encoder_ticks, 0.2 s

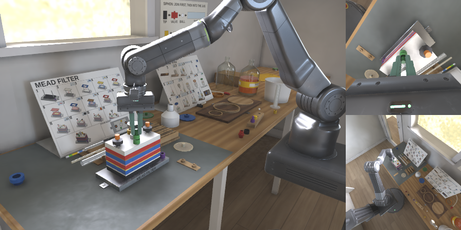R joints -51 50 64 0 67 91, 489 434 167, -1 0 -100, 64 77 0, 10. Torso joints 445. Base. Camera -84 972 522, 58 -73 -36, -78 -63 3
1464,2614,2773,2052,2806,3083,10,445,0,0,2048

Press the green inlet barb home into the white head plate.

1464,2619,2775,2052,2799,3083,0,445,0,0,2048
